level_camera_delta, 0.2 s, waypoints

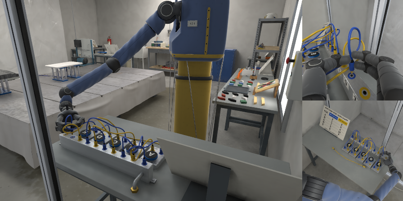R -410 470 897, 45 8 -89, -89 4 -45, 3, tips 0 -16 159, 15 5 159, -15 14 160. Base. Camera 605, 0 34 94, 100 0 0

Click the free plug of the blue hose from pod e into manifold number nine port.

R497505502505501499497t500510494i500493496m500492496
